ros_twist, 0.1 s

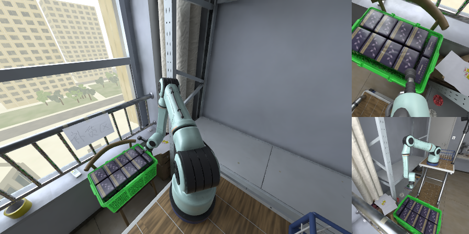R 764 -148 771, 57 25 -78, 56 -81 16, 40. Camera 161 142 1491, 56 -62 -55, -74 -67 0

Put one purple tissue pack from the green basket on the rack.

twist: {linear: {x: 0.094, y: 0.105, z: -0.195}, angular: {x: -0.37, y: 0.63, z: 0.04}}
gripper: {position: 0.040}
